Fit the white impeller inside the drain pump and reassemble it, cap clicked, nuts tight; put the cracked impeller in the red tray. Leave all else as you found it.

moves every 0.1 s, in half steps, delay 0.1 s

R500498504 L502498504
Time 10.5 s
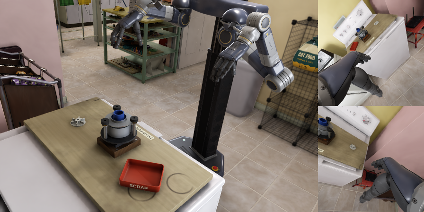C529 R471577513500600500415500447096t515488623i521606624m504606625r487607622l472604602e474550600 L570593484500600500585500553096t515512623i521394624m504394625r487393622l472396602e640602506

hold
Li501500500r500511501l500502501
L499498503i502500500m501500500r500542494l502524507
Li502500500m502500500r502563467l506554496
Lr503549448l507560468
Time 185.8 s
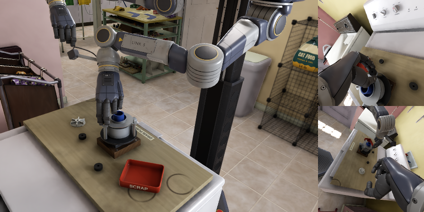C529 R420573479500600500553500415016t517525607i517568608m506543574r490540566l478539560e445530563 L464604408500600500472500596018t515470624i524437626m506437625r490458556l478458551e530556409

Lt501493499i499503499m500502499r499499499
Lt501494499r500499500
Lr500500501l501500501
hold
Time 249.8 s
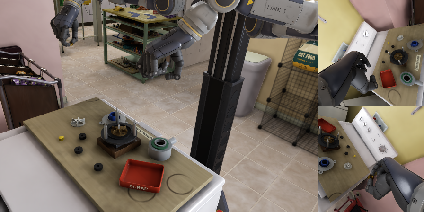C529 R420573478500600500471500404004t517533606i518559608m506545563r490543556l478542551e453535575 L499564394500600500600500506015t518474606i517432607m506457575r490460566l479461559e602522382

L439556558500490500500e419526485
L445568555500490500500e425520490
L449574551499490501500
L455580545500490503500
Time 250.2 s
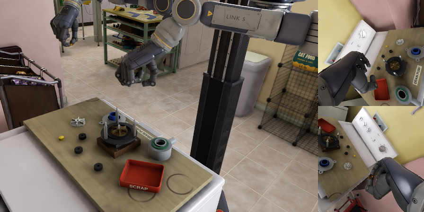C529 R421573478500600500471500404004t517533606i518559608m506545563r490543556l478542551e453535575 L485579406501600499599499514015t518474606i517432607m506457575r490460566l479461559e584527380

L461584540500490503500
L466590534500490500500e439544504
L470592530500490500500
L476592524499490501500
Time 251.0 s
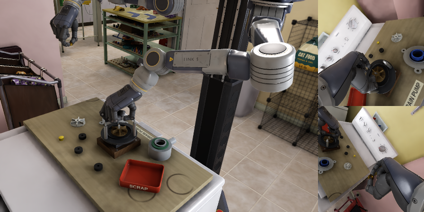C529 R420573478500600500471500404004t517533606i518559608m506545563r490543556l478542551e453535575 L474615416500600500596500527015t518474606i517432607m506457575r490460566l479461559e566547383

L503508500
hold
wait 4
L504498499
hold
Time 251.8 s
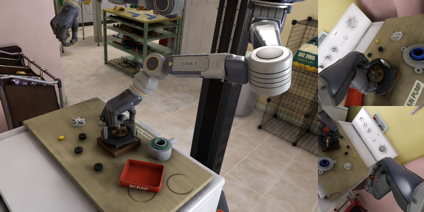C529 R420573478500600500471500404004t517533606i518559608m506545563r490543556l478542551e453535575 L474617416500600499596500527015t518474606i517432607m506457575r490460566l479461559e566548383

hold
L504508501500506500500
L503518503500510500500
L504520501500508500500
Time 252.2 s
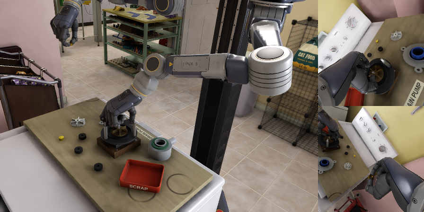C529 R420573478500600500471500404004t517533606i518559608m506545563r490543556l478542551e453535575 L474618416500600499597500524015t518474606i517432607m506457575r490460566l479461559e566549383

L503518500500504500500
L503518500
L503516500
hold
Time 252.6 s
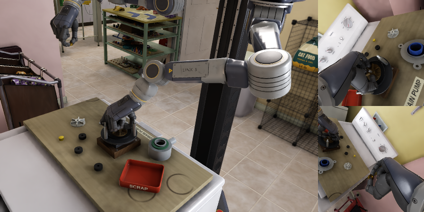C529 R420573478500600500471500404004t517533606i518559608m506545563r490543556l478542551e453535575 L474622416500600499598500521015t518474606i517432607m506457575r490460566l479461559e567551384

hold
Lt499500501
hold
R503498500 Lt500496501i500504501
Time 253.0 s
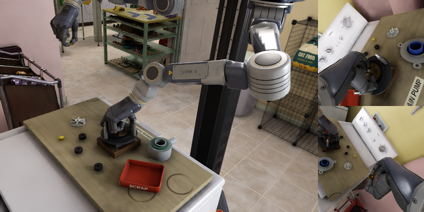C529 R420573478500600500471500404004t517533606i518559608m506545563r490543556l478542551e453535575 L474623416500600499598500521015t517474606i517432607m506457575r490460566l479461559e567552384

Lt500494500i501510501
Lt500496500i500505501
Lt500502500i501505500
L503502500t500500498i500503498m500500499
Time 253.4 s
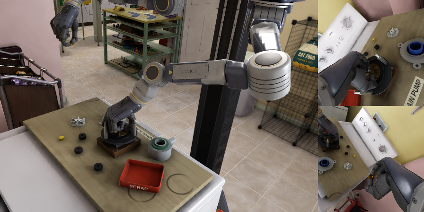C529 R420573478500600500471500404004t517533606i518559608m506545563r490543556l478542551e453535575 L474623416500600499598500521009t517471607i518438608m506457575r490460566l479461559e567552384

Lt500494497i501507496m500500497r500499498l500499498
Lt501488495i502510494r500500497l500500497
Lt501490496m500500497r500500497l501500497
Lt502490496i502510495m500500497r500500497l501499497
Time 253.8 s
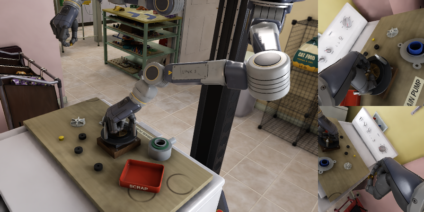C529 R420573478500600500471500404004t517533606i518559608m506545563r490543556l478542551e453535575 L474623417500600499598500521007t517470606i518440607m506457572r490460563l479461557e566552384

Lt501495498i501507497m500500497r500500497l501499498
Lt501494497i501508496m500500497r500500497l500500498
Lt501493496i501510495m500500497r500499497l500500498
Lt501491495i502511494m500500497l500500498
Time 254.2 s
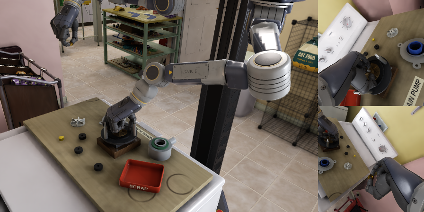C529 R420573478500600500471500404004t517533606i518559608m506545563r490543556l478542551e453535575 L474623417500600499598500521006t517469606i518439607m506457568r490460560l479460554e566552384

Lm500500497r500499498l500499498
L501498499t502488494i503514493m500500497r500499498
L501494499m500499498l500499499
L503492500t501489494i501512494r500499499l500499499
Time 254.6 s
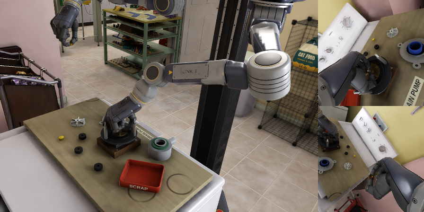C529 R420573478500600500471500404004t517533606i518559608m506545563r490543556l478542551e453535575 L474623416500600499598500521006t518469607i520440608m506457564r490458557l478459552e566551384

L503488503t501493496i499509496m500499499r500499499
L503486500t501495497i500507497m500499499
L503484500t501494496i502509496r499499499e497484497
L503482500t501492496i502510495
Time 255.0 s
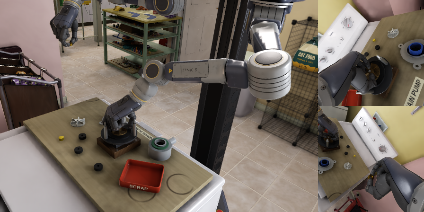C529 R420573478500600500471500404004t517533606i518559608m506545563r490543556l478542551e453535575 L474621416500600499598500521007t517469607i518440609m506455563r490457556l478458551e567550384

L501482501t501491495i502511494
L501486501t501489494i502512493
Lt501488493i502513492
L504492501t502487492i502514491
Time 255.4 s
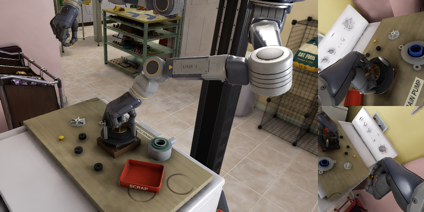C529 R420573478500600500471500404004t517533606i518559608m506545563r490543556l478542551e453535575 L474618416500600499598500521007t517469607i519440609m506455562r490457556l478458551e566548383

hold
L503496500
L503486500
L504470499
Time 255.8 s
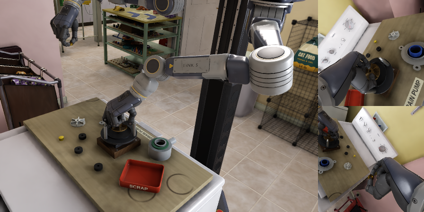C529 R420573478500600500471500404004t517533606i518559608m506545563r490543556l478542551e453535575 L474617416500600499598500521006t517469607i518440609m506455562r490457556l478458551e566547383

L507454496500498500500
L513448487500496500500e510466493
L528454460500492500500e534466489
L546468431500488500500t501491495i502510494e562472486
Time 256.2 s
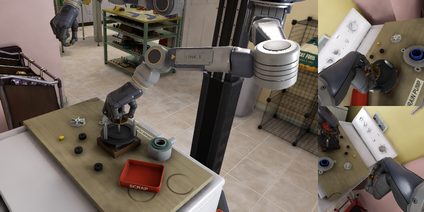C529 R420573478500600500471500404004t517533606i518559608m506545563r490543556l478542551e453535575 L475608414500600499597500523006t518469607i518440609m506455562r490457556l478458551e571541381

L555496414501488501500t500495497i501507496e576488488
L556524412501488501500t501495497
L555544416500488500500
L549554422499488499500e554522503
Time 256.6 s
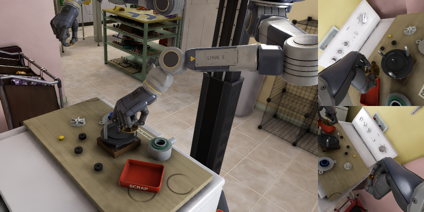C529 R421573478500600500471500404004t517533606i518559608m506545563r490543556l478542551e453535575 L487609395499600500595501533007t517469607i518440609m506455562r490457556l478458551e587542380

L544564433500488500500e540526505
L535570448500488500500
L522560466500490500500
L513544484i502508496
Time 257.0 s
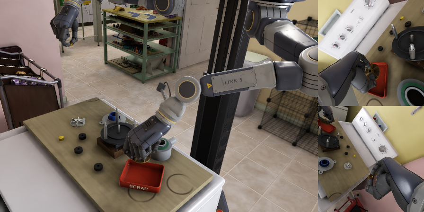C529 R421573478500600500471500404004t517533606i518559608m506545563r490543556l478542551e453535575 L495623382500600500591500541007t517469607i518440609m506455562r490457556l478458551e594549381

L506524497499498499500
Li501507496
L501498501i501508496
hold
